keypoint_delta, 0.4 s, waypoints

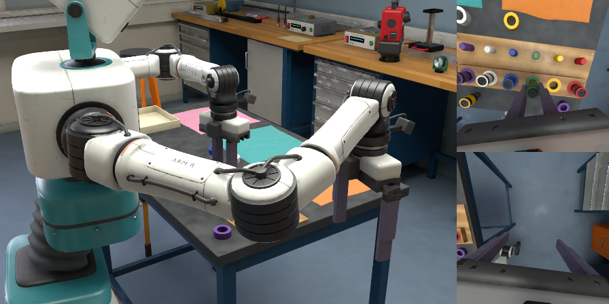R 232 513 829, 0 100 0, 35 0 -94, 128. L -18 578 1210, 0 100 0, 73 0 -68, 31. Base. Camera 628, -1 39 92, 100 2 0

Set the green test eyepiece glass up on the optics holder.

R500500500 L499508500496499505504499497
